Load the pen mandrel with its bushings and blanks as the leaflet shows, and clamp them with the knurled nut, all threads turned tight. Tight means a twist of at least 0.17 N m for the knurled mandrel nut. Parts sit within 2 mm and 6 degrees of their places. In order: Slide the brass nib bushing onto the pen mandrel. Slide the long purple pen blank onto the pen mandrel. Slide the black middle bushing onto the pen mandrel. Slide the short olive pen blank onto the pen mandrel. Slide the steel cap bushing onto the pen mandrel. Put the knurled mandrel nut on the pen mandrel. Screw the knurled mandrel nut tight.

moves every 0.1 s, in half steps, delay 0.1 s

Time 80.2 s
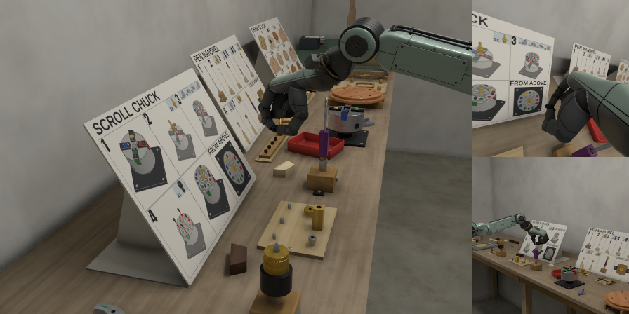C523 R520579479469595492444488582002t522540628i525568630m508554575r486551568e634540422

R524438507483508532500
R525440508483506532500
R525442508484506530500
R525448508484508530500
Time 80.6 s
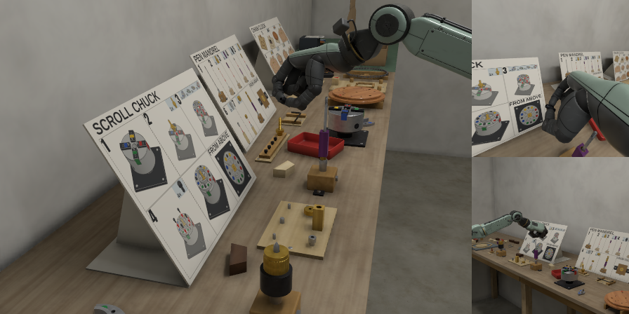C523 R525564480446583484452486587002t522540628i525568630m508554575r486551568e643543420

R525456508483508532500
R528462508483506532500
R530468509483508532500
R533478508483508532500
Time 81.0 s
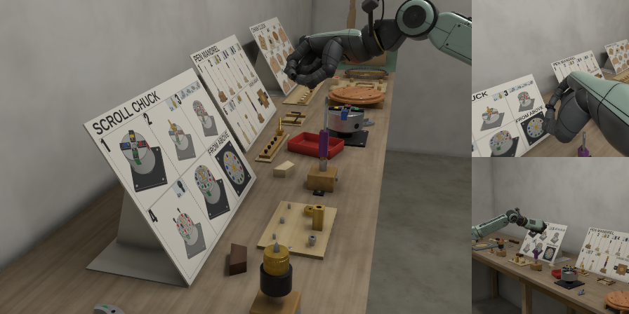C523 R530553482428566478460487591002t522540628i525568630m508554575r486551568e651546418

R533486508483506532500
R534494509484506530500
R536502510484508530500
R537512509486508531500
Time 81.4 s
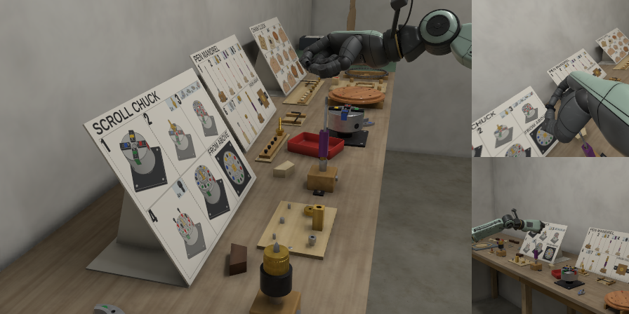C523 R536548484414544475468490594002t522540628i525568630m508554575r486551568e659547413

R537518509486508531500
R535520508485506528500
R531520507487506525500
R526520507489506522500
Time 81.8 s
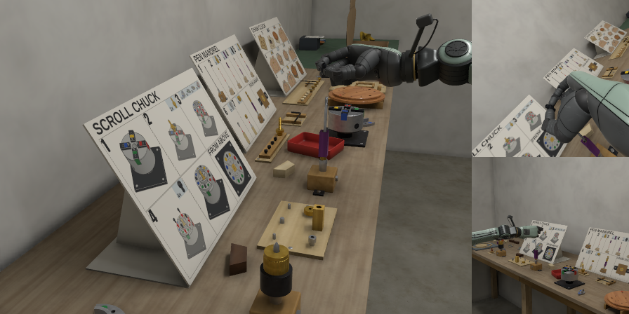C523 R544551486405520476475495597002t522540628i525568630m508554575r486551568e666548408

R518522504490504517500
R508524502492504516500
R499526502492504516500
R488528500
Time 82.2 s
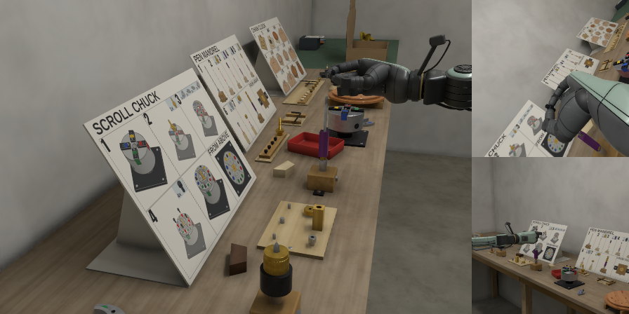C523 R548555487402505479479498598002t522540628i525568630m508554575r486551568e668549406

R479524496
R483514497
hold
R499502497
